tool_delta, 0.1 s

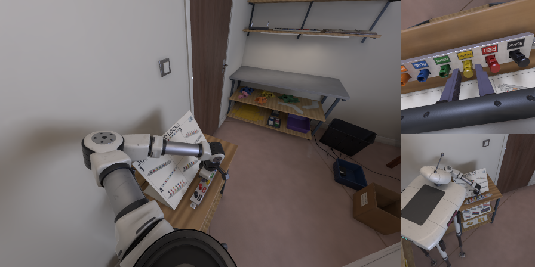R 23 631 371, -16 98 8, -47 0 -88, 28. Base. Camera 681, 0 66 75, 100 0 0

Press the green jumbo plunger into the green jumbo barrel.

R499500494 B500500500
